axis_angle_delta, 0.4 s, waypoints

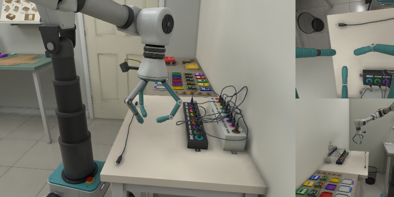R 472 -292 115, -5 -14 -99, 42 89 -15, 48, tips 0 -30 168, 26 15 167, -26 15 167. Base. Camera 611 -817 426, -24 90 -38, 97 25 0

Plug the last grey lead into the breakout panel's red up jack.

position: -7.6 -4.3 -6.7; rotation: -0.38 0.11 0.92 24.9; gripper: 4.8; thumb: 0.0 0.0 0.0; index: 0.0 0.0 0.0; middle: 0.0 0.0 0.0
base: 0.0 0.0 0.0
